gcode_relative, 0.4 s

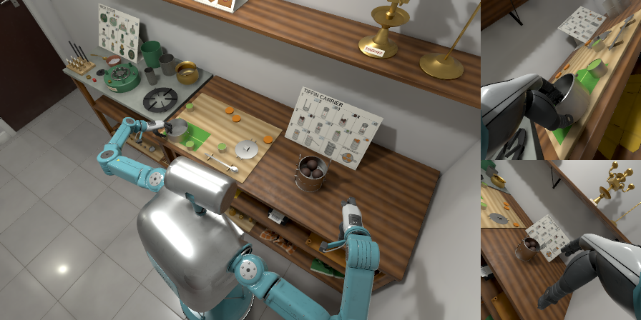R 381 -360 417, 23 13 -97, 84 48 26, 96, tips 15 -12 123, 21 106 124, 4 106 125. L 332 659 58, 33 -10 -94, -89 29 -34, 26, tips 15 -26 124, 21 -67 125, 4 -67 125. Base. Camera -68 -402 1296, 37 42 -83, 70 -71 -5

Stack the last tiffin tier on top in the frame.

T2 G91 G1 X0.0 Y0.0 Z0.0 A0.0 B0.0 C0.0 S10.4
T2 M100 (thumb) 0.2 -5.2 0.0
T2 M100 (index) 0.0 6.5 0.1
T2 M100 (middle) 0.0 7.6 0.1
